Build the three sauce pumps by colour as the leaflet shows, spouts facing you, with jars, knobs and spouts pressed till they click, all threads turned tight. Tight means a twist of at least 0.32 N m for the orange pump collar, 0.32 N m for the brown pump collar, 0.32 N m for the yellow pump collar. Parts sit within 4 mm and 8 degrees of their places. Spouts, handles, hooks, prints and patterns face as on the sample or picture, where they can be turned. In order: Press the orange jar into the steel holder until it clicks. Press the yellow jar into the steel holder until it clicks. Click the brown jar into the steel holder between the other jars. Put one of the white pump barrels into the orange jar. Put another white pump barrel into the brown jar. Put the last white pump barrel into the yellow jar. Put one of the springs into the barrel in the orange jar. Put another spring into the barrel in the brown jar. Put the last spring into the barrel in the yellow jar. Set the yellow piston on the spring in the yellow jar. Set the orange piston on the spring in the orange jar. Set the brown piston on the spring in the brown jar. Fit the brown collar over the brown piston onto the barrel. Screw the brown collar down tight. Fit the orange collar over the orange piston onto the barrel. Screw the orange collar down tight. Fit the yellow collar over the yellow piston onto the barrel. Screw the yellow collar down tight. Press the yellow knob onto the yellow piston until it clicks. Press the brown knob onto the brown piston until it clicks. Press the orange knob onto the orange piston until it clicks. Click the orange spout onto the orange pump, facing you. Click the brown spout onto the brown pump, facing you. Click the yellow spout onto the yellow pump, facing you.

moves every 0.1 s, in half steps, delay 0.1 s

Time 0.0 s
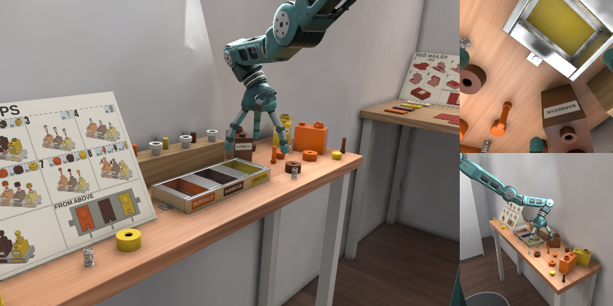C517 R524579526500600500417500555148t500416653i573542653m427542653e539501480

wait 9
R502500501
R512504501500496500500t500506500i495497500m505497500
R525508504500490500500t500512500i490494500m510494500
R548516503502480501500i490494500m510494500
R569520504502472501500t500509500i491495500m509495500
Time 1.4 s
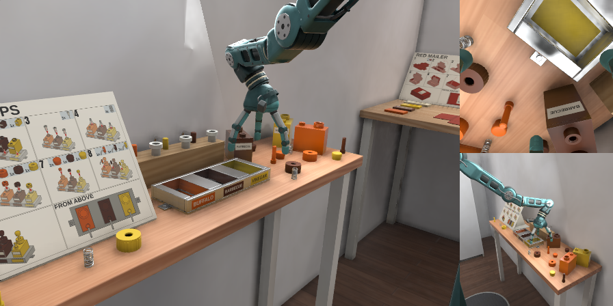C517 R526580526500600500415500553140t500422653i568539653m432539653e540503480

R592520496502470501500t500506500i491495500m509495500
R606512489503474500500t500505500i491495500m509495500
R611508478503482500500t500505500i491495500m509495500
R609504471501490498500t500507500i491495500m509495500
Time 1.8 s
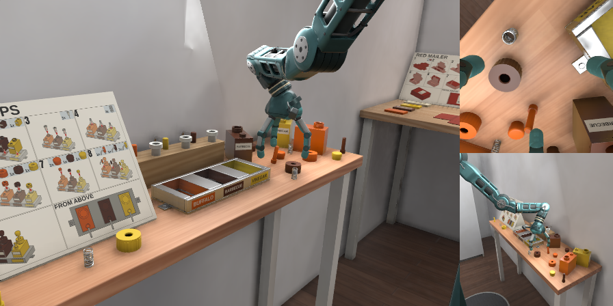C517 R543583526499600501407498536116t500432653i556533653m444533653e551515471

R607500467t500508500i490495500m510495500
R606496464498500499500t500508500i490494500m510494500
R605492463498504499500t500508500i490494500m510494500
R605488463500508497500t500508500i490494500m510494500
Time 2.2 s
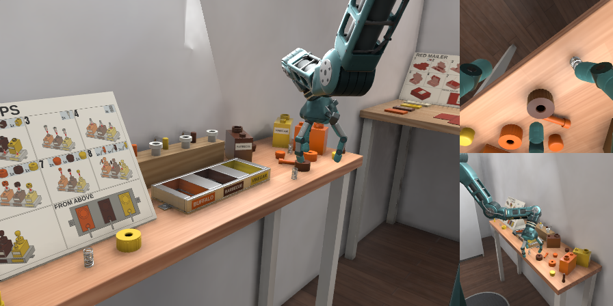C517 R565583520499600501405498531093t500441653i546526653m454526653e562524460

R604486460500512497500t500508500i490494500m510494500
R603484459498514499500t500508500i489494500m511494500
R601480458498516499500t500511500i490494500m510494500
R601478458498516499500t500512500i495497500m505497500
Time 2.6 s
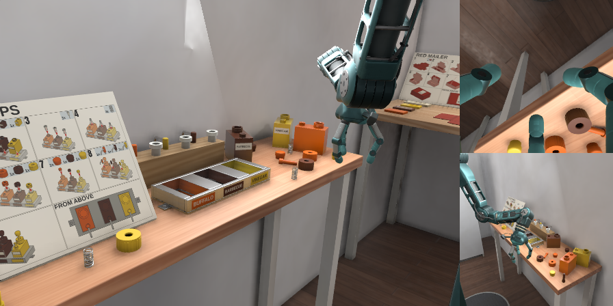C517 R587580512499600501408499538069t500450653i534520653m466520653e570527453

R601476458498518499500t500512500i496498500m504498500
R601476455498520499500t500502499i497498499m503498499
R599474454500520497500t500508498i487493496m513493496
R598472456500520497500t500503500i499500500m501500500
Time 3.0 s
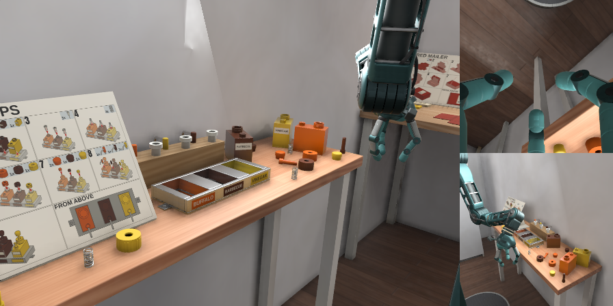C517 R608576504499600500413499550051t500463653i528516653m472516653e577528449

R599470457500522497500t500504500
R599470457500522500500i504502501m496502501
R598468456500522500500t500502500i503502500m497502500
R598468456498524499500i502501500m498501500
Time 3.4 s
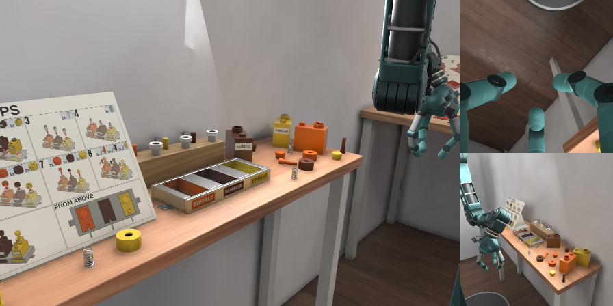C517 R628570495500600500422499562045t500466652i526515652m474515652e585527449

R596468454498524499500
R596466454498524499500
R598466456498524499500
R598468456498522499500
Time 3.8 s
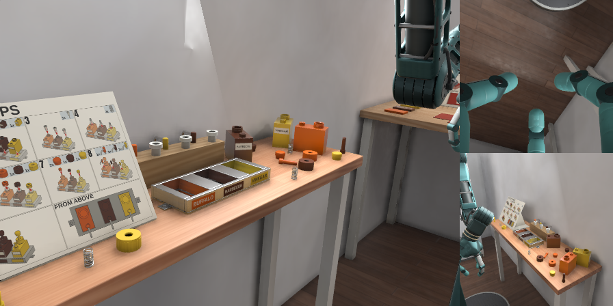C517 R651562485500600500435500576047t500468652i527516652m473516652e599522451

R596472454501522498500
R589480457501522498500
R571494465500520500500
R548506476498514499500
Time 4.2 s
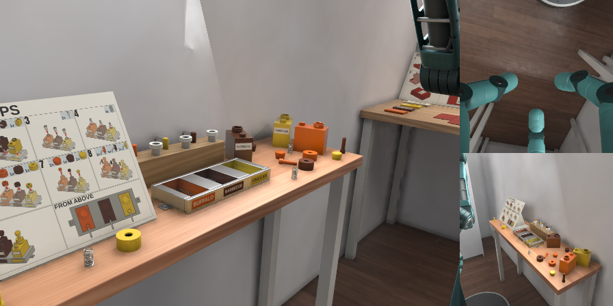C517 R668558477500600500446499584047t500468652i527516652m473516652e609518452

R521508488498508499500
hold
hold
R498500499
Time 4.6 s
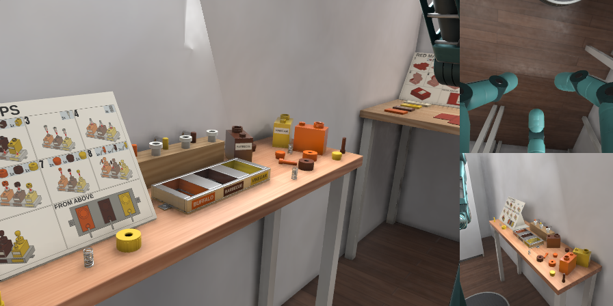C517 R674558474500600500452500588047t500468652i527516652m473516652e613515452

hold
B503500502
B513500507
B527500515
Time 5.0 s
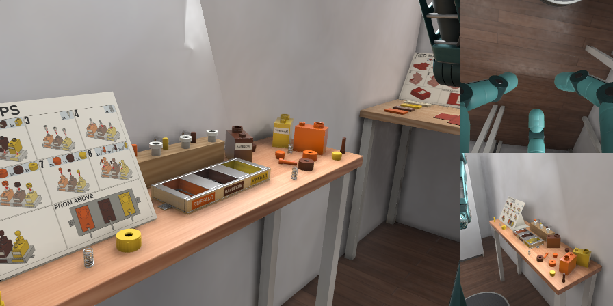C517 R674559474500600500452500588047t500468652i527516652m473516652e613515452

B541501523
R488498509 B553501529
B561502533
B565502535
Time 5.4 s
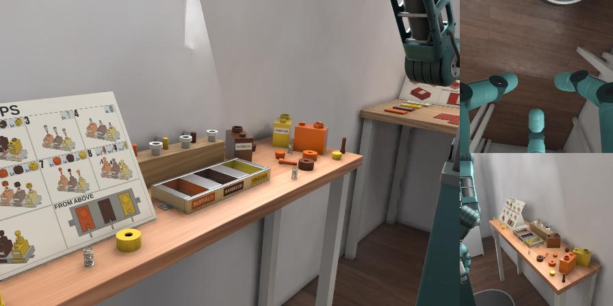C517 R658559486499600500447500585047t500468652i527516652m473516652e598515461

B564502535
B561502532
B554502529
B543501523
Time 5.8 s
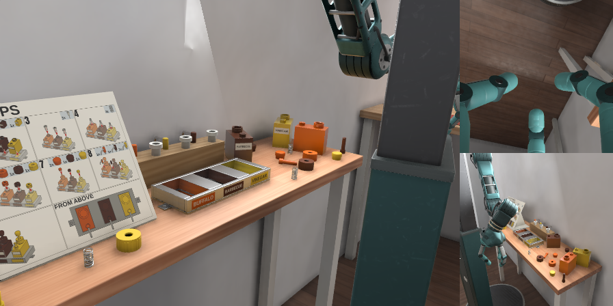C517 R627559507500600500439500579047t500468652i527516652m473516652e571515476

B530501515
R506500495 B515500507
R509500494502500501500 B504500505
B498500510
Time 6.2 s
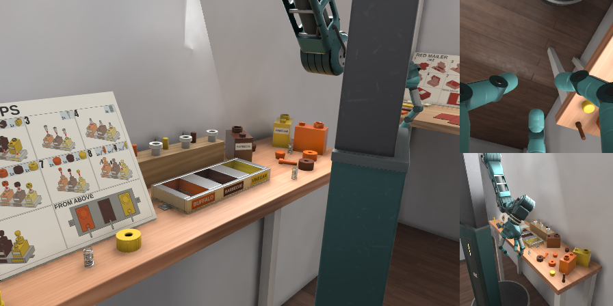C517 R610558517501600499435501576047t500468652i527516652m473516652e556515482

B497500521
R499500502 B497500533
B497500542
B496500551
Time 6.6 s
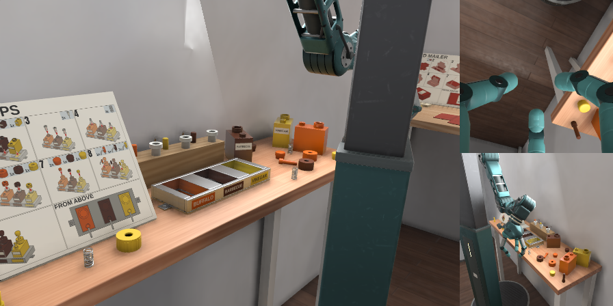C517 R608559519500600500431500573047t500468652i527516652m473516652e554515483

B496500559
B495500566
R501500498 B495500573
B494500577
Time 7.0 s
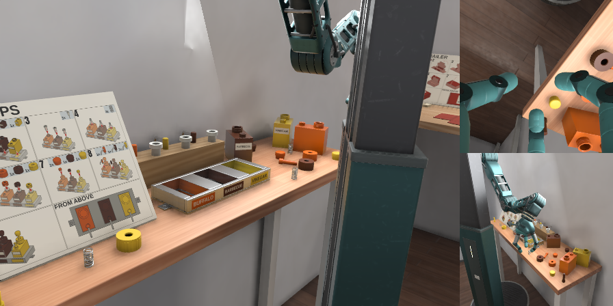C517 R595558529500600500420500561047t500468652i527516652m473516652e548515484

B494500582
B493500585
B493500587
B493500587
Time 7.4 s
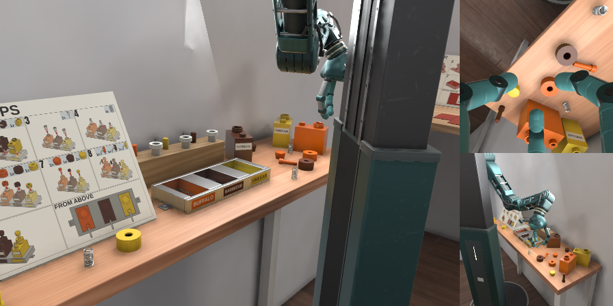C517 R574558539500600500409500541047t500468652i527516652m473516652e539515484

B493500587
R500500500 B493500584
B494500580
B494500575
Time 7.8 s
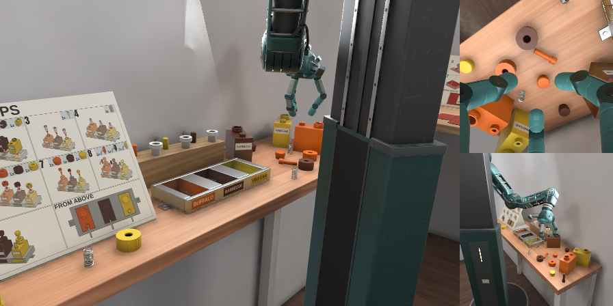C517 R551558543500600500402500518047t500468652i527516652m473516652e530515482

B495500570
B495500562
B496500555
B496500545
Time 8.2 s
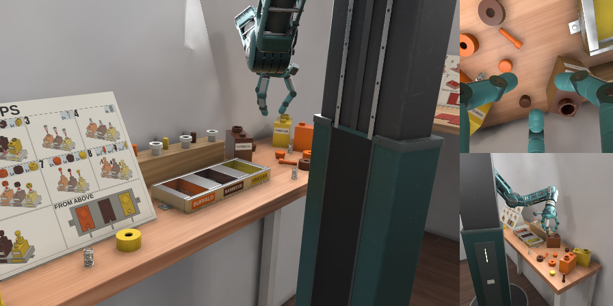C517 R531559543500600500400500498047t500468652i527516652m473516652e523515479

R502500501 B497500536
B497500526
B498500516
R503500500 B498500506
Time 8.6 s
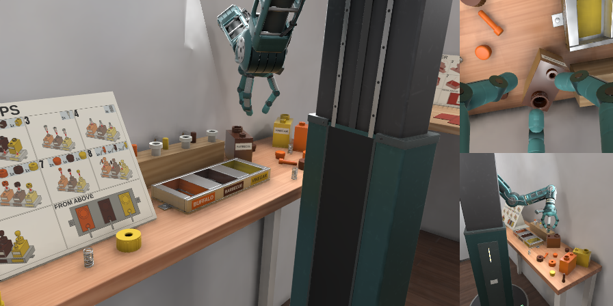C517 R521559542500600500401500487047t500468652i527516652m473516652e519515477

B492500499
B479500497
B464500498
B452500499
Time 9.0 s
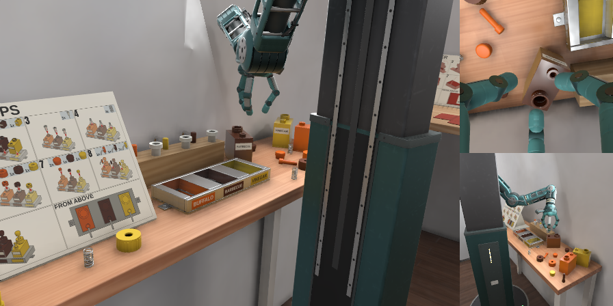C517 R523558543500600500401500486047t500468652i527516652m473516652e522515479

B443500499
B436500498
B433500497
B434500497
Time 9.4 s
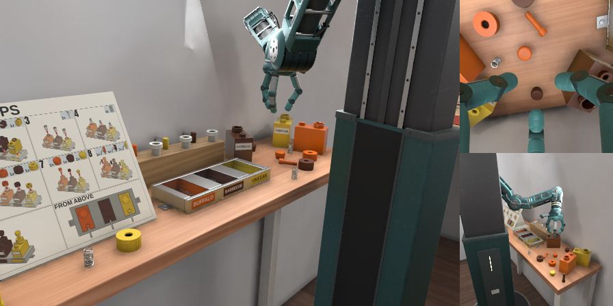C517 R542559557500600500401500487047t500468652i527516652m473516652e541515492

B437500496
B443500497
B452500497
B464500498
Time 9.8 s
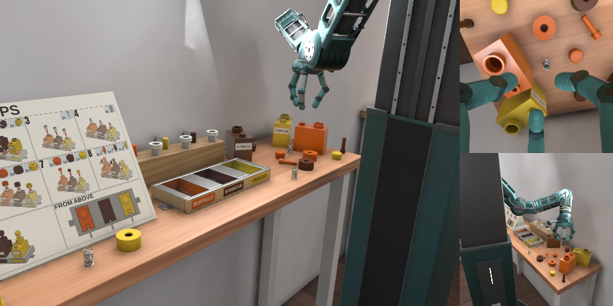C517 R565559572500600500401500488047t500468652i527516652m473516652e562515507

B478500498
B491500499
hold
hold
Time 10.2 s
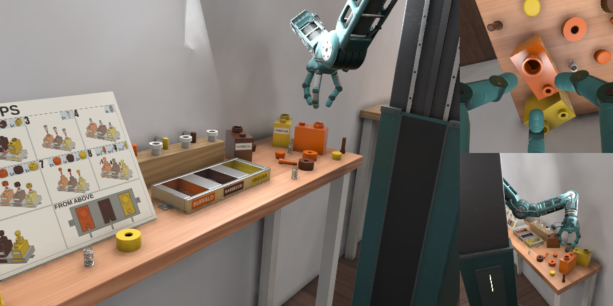C517 R575559578499600500401499488047t500468652i527516652m473516652e571515513

hold
hold
B500500500
R506508502500506500500
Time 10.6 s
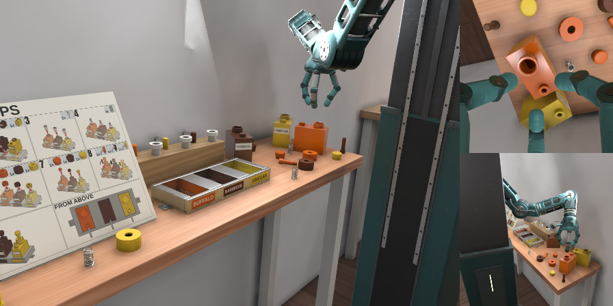C517 R573558577500600500401500488047t500468652i527516652m473516652e571515513

R510516500500514500500
R514528501500522500500
R519536502500526500500
R515538504500524500500
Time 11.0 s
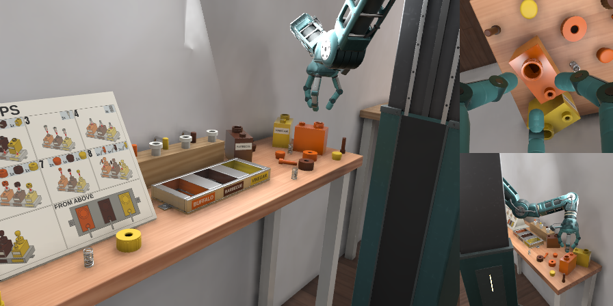C517 R575562578500600500400500497047t500468652i527516652m473516652e572514514

R510532503500518500500
R504518501500510500500
hold
hold
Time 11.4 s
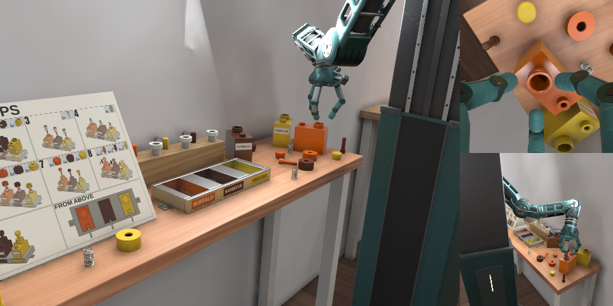C517 R578568578500600499400500510047t500468652i527516652m473516652e573513515

hold
hold
R498510499
R497520498
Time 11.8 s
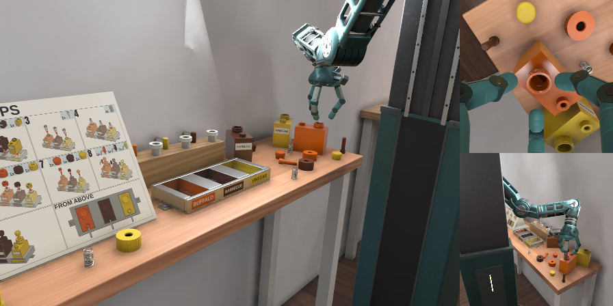C517 R578568578500600500401500510047t500468652i527516652m473516652e573513515

R497526498
R498524499
R498522499
R500516500
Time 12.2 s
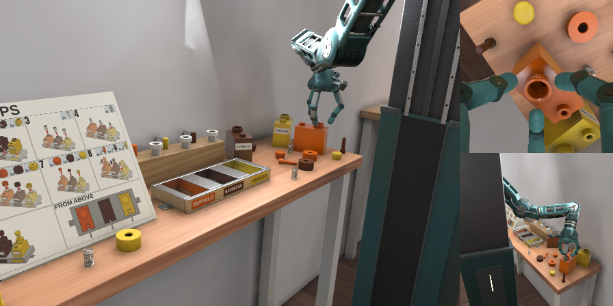C517 R577573578500600500401500510047t500468652i527516652m473516652e572513515

R500508500
hold
R500500500
hold
Rt500502500i498499500m502499500
R500500500t500508500i493496500m507496500
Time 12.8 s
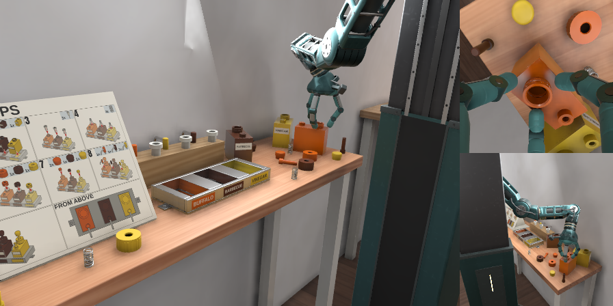C517 R577575578500600500401500510047t500468652i527516652m473516652e572513515

Rt500511500i490494500m510494500
Rt500506500i496497500m504497500
Rt500508497i489494495m511494495
Rt500517492i478487487m522487487
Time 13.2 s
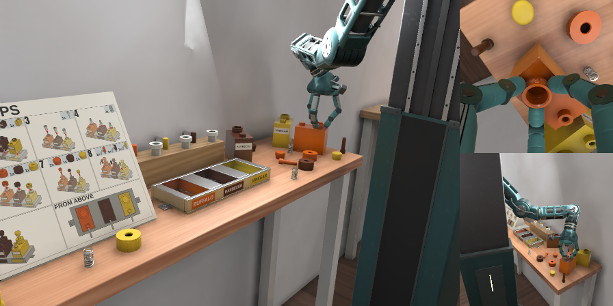C517 R577575578500600500401500510027t500478651i519511652m481511651e572513515

Rt500521489i473484482m527484482
hold
Rt500520489i474485483m526485483
Ri473484482
Rt500521489m527484482
Ri472484481m528484481
Rt500522488i471483480
R500490500500498500500t500523487i470483479m529483479
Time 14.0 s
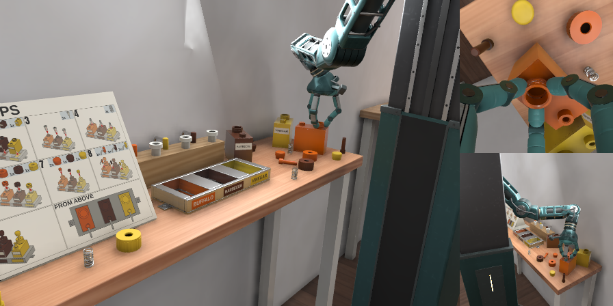C517 R577575578500600500401500510025t500480651i518510651m482510651e572513515

R500474500500496500500m530483479
R499460494500488500500t500524487i469482478m531482478
R500450483500474500500t500525485i467481475m533481475
R495452469500466500500t500527484i465480473m534480473
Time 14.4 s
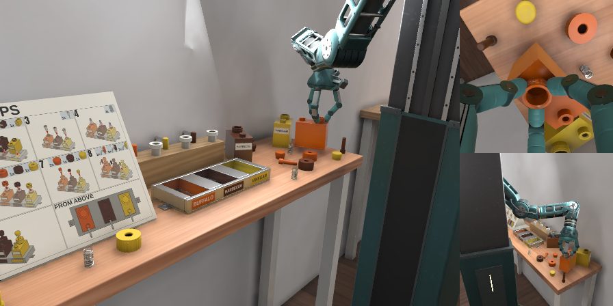C517 R577570577500600499400500504024t500480651i518510651m482510651e572514514

R484460458500462500500
R470472453500460500500
R460482450500460500500
R453488450500460500500
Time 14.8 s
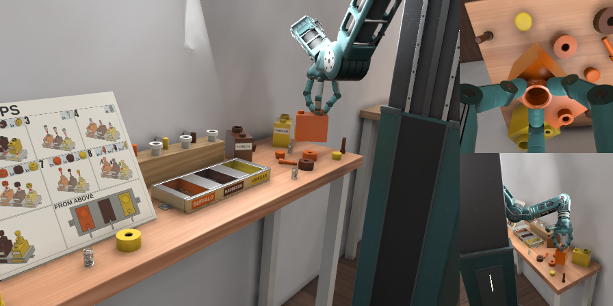C517 R573562569500600500403500477024t500480650i518510651m482510651e572521505

R451494449499460502500
R448494449499460502500
R447496448500462503500
R447496448502462501500
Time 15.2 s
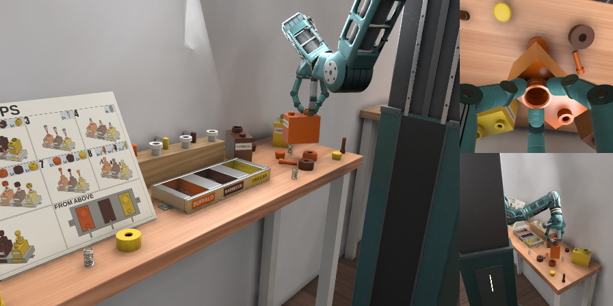C517 R563561558500600500413500451024t500480650i518510651m482510651e571526494

R448498446500460500500
R447496448499460502500
R445496447499460502500
R445496449499462502500
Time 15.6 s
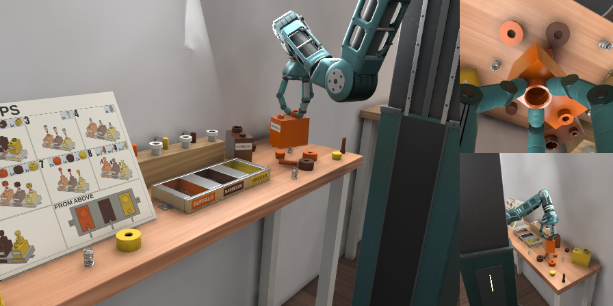C517 R552561547500600500430500428024t500480650i518510651m482510651e570529484

R447498448499462502500
R445498447499460502500
R445498447500460500500
R445496449500460500500
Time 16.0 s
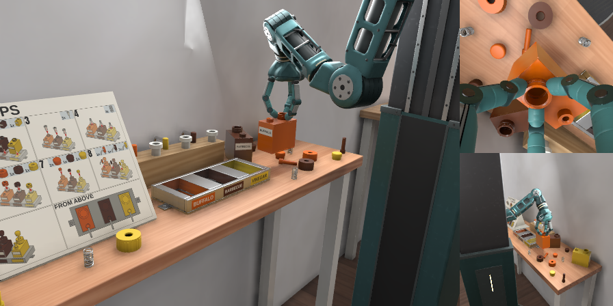C517 R541560537500600500453500412024t500480650i518510651m482510651e571531476

R445496449499462502500
R445496449499462502500
R444498448499460502500
R444496448499460502500
